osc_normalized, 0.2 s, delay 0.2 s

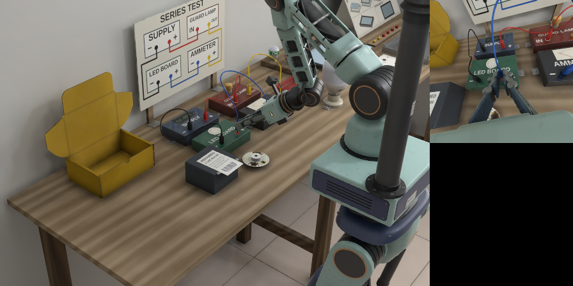R 521 -117 82, 77 15 -62, 18 -98 -1, 11. Base. Camera -503 1221 1090, 55 -64 -54, -76 -65 0

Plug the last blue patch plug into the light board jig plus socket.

[0.001, 0.000, -0.006, 0.000, 0.000, 0.000, 1.00, 0.000, 0.000, 0.000]
